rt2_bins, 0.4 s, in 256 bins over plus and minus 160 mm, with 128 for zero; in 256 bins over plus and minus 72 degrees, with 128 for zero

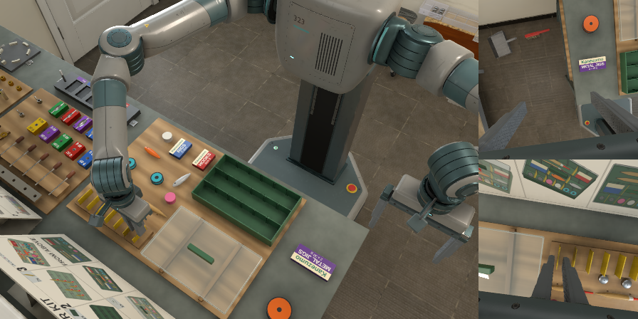R 750 -153 65, 0 0 -100, 1 -100 0, 16. L 494 422 258, 0 0 -100, 0 -100 0, 128. Base. Camera 975 352 1053, -46 -34 -82, -57 82 -1

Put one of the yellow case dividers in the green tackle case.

0 129 128 114 128 128 128 223 128 128 128 128 128 128 0 128 128 128
